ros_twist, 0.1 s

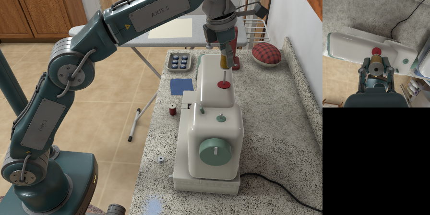R 578 209 362, 20 7 -98, 34 -94 0, 28. Camera 544 -401 736, -18 73 -66, 98 17 -8

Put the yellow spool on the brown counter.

twist: {linear: {x: -0.157, y: 0.044, z: -0.006}, angular: {x: -0.01, y: 0.02, z: -0.13}}
gripper: {position: 0.000}
